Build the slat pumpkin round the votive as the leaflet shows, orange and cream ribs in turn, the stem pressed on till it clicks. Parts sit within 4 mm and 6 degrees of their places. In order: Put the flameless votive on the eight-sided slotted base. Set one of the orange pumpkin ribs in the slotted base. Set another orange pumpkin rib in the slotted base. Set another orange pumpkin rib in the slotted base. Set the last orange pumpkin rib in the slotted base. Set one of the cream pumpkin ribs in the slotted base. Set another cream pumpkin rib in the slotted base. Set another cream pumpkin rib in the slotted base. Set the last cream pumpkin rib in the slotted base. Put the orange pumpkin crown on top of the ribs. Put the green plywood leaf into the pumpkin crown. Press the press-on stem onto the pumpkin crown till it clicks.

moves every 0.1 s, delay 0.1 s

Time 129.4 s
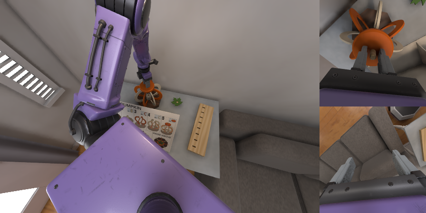C560 R638565183500600500423500564094e565507223 L474643373500600500551500414030e479523321 E540560

L521484497500510500500
L536490495500516500500
L551504493500522500500
L558518492500525500540
L558533492500526500540
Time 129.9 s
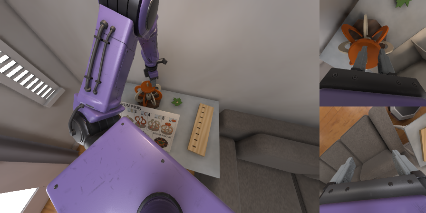C560 R638565183500600500423500564094e565507223 L488640371500600500531500405032e484521317 E540560

L555541493500524500540
L552546493500523500524
L550547493500522499500
L548546493500521499500
L544543494500519499500
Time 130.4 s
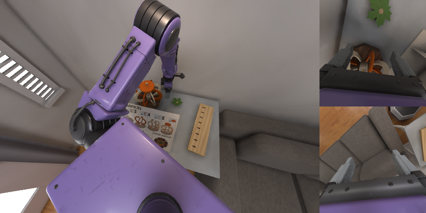C560 R638565183500600500423500564094e565507223 L512659368499600500495500400094e496534320 E540560

L538537495500517499500
L531531496501514499500
L524524497501511499500
L517517498501508499500
L510509499
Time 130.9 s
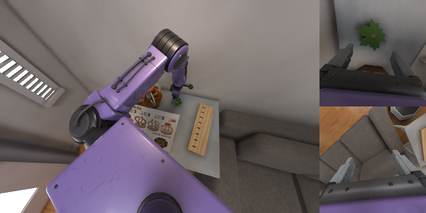C560 R638565183500600500423500564094e564507223 L527674366500600500472500404094e503550322 E540560

hold
hold
hold
L499506500500499500500
L499514500
L499522500
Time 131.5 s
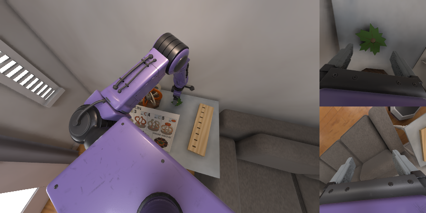C560 R638565183500600500423500564094e565507223 L529676366500600500470500405094e505553323 E540560

L500525500500499500500
L499523500
L499518500
L500510500
hold
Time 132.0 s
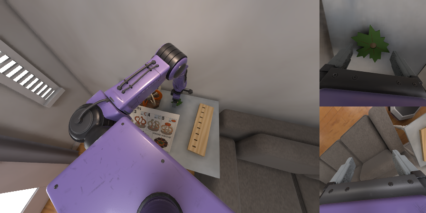C560 R638565183500600500423500564094e565507223 L529685365500600500471500404094e505561324 E540560

hold
hold
L500500500500500500460
L500500500500500500460
L500500500500500500460
